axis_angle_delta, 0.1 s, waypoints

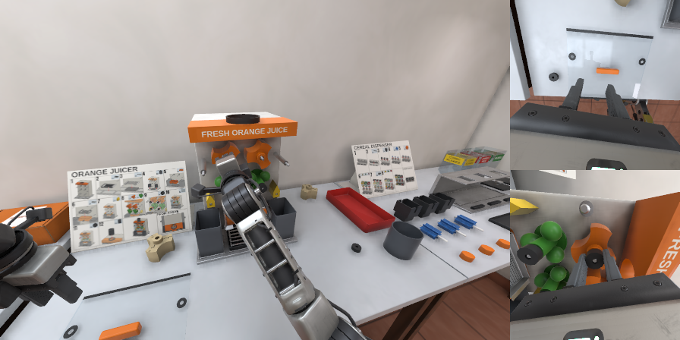R 610 28 345, 99 17 0, -5 30 95, 29. L 353 341 193, 15 0 -99, 0 -100 0, 42. Base. Camera 132 -9 541, 90 -8 -42, -9 -100 0

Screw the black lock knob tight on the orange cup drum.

right position: 0.0 0.3 0.2; rotation: 0.98 0.18 0.00 7.0; gripper: 0.0
left position: -0.1 -0.1 0.0; rotation: 0.78 -0.45 -0.43 0.4
base: 0.0 0.0 0.0
